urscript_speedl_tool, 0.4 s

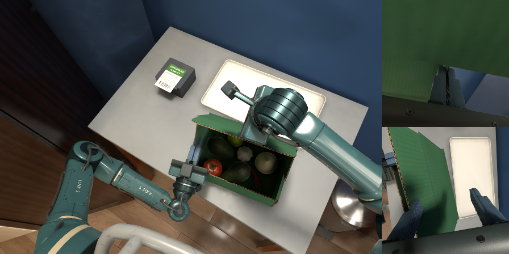R 77 587 292, -13 90 41, 38 -33 86, 75. L -58 773 312, 31 -19 93, -94 5 32, 2. Base. Camera 946, -9 90 42, 99 10 0

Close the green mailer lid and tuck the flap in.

speedl(in_tool([-0.023, -0.085, 0.097, 0.33, 0.00, 0.11]), a=5) # right
rq_move(81) # right
speedl(in_tool([0.000, 0.000, 0.000, 0.00, 0.00, 0.00]), a=5) # left
rq_move(255) # left
set_base([0.000, 0.000, 0.000])
